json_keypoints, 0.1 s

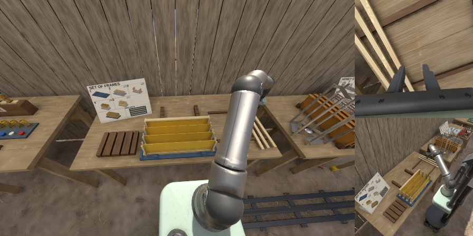R 551 -388 156, -1 0 -100, 31 95 0, 34. Base. Camera 9 145 762, 64 -4 -77, -6 -100 0
{"arm": {"points": [551.9, -388.3, 275.9, 542.5, -413.6, 155.9, 559.2, -362.0, 155.9]}, "base": [0.0, 0.0, 0.000]}

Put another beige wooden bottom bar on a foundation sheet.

{"arm": {"points": [552.1, -419.5, 231.6, 547.1, -445.8, 111.5, 557.2, -392.5, 111.7]}, "base": [0.0, -0.1, 0.000]}
